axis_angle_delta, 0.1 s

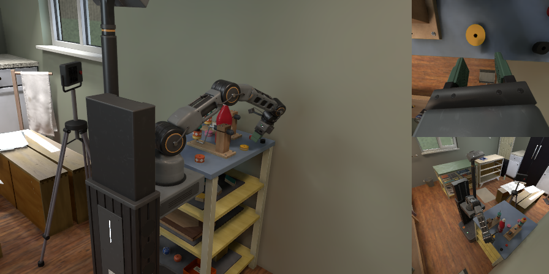R 612 -112 985, -7 42 -91, 99 15 -1, 53. Base. Camera -784 -766 1527, 77 54 -35, 59 -81 6

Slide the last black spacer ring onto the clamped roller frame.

position: 1.0 -0.2 -0.1; rotation: 0.42 0.04 -0.91 9.3
base: 0.0 0.0 0.0
